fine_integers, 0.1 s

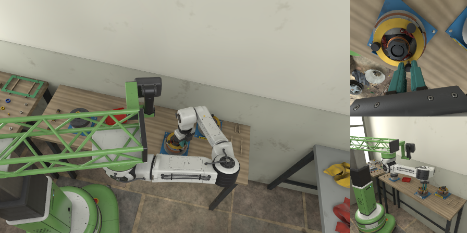R 629 201 103, 5 -11 -99, 91 41 0, 15. Base. Camera 374 -378 1313, 16 52 -84, 98 -15 10
62907,20051,10313,16466,25536,-987,1473,0,0,0

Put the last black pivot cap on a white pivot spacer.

62827,20157,9877,16462,25541,-991,6,1,-4,2
